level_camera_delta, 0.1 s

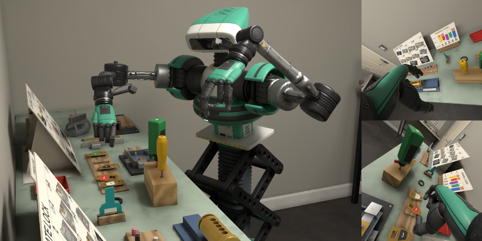R -238 462 1400, 0 100 0, 20 0 -98, 29, tips 16 16 107, 16 78 108, 6 44 74, -10 40 66, -21 39 60. L 93 285 1160, -5 100 -4, 70 7 71, 82, tips 15 2 124, 24 -95 125, 6 -95 125, -10 -40 66, -22 -39 60. Base. Camera 577, 0 26 97, 100 1 0

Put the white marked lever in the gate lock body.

R511514450499491501501t500499500i500500500m500500500r500500499l500500500 L500500500500500500501t500500500m500499500r500500500l500500500 B500500500
